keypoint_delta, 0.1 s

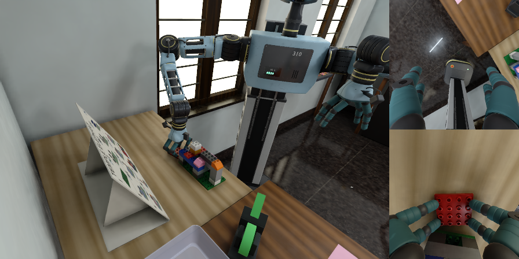R -29 620 789, 0 100 0, 60 0 80, 47, tips 19 -32 115, 19 31 115, -19 32 115, -19 -31 115. L 492 312 606, 0 100 0, -100 0 -1, 112, tips 19 66 131, 19 -66 131, -19 -66 131, -19 66 131. Base. Camera 624, 4 53 85, 100 -8 0

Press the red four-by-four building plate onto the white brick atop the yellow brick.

R500489500511500516487500484t500509497i500487495m500487495r500513495 L500500500499500499499500499 B500500500
